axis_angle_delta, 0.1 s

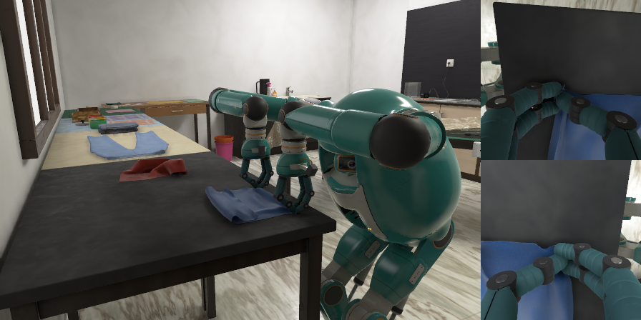R 383 -86 853, 0 -1 -100, -100 -2 0, 0, tips 0 -2 138, 12 1 140, -12 7 142. L 379 123 852, 0 0 -100, 100 3 0, 0, tips 0 4 139, 12 -7 142, -12 -8 142. Base. Camera 829 861 1188, -38 -90 -24, -92 39 -2

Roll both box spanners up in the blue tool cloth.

right position: 0.4 -0.1 -0.1; rotation: -0.76 0.64 -0.15 0.1; thumb: 0.0 0.6 -0.2; index: 0.0 -0.3 0.0; middle: 0.0 -1.0 -0.3
left position: 0.4 0.1 -0.2; rotation: 0.88 0.06 0.48 0.1; thumb: 0.0 -1.4 -0.7; index: 0.0 1.3 -0.6; middle: 0.0 1.4 -0.6
base: 0.0 0.0 0.0
